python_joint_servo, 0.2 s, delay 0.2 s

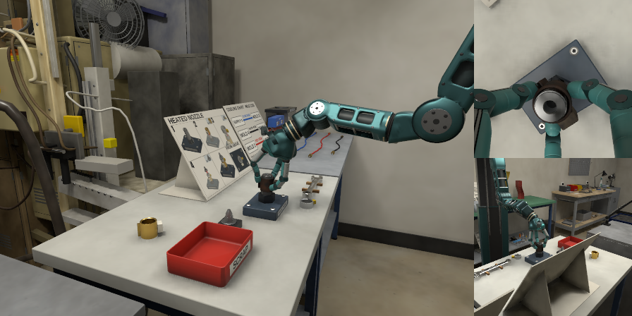R joints -7 13 84 32 -48 126, 578 101 92, 34 3 -94, -66 -70 -26, 38, tips 0 -27 152, 23 13 152, -24 14 152. Torso joints 846. Base. Camera 47 780 369, 68 -70 -24, -72 -70 0
arm.servo_j([-0.115, 0.227, 1.460, 0.560, -0.840, 2.198])
arm.gripper.move(0.038)
arm.move_thumb(0.000, -0.027, 0.152)
arm.move_index(0.023, 0.013, 0.152)
arm.move_middle(-0.024, 0.014, 0.152)
torso.move(0.846)
base.move(0.000, 0.000, 0.000)

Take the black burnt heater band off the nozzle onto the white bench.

arm.servo_j([-0.149, 0.199, 1.702, 0.476, -1.011, 2.335])
arm.gripper.move(0.022)
arm.move_thumb(0.000, -0.018, 0.148)
arm.move_index(0.010, 0.006, 0.147)
arm.move_middle(-0.012, 0.007, 0.147)
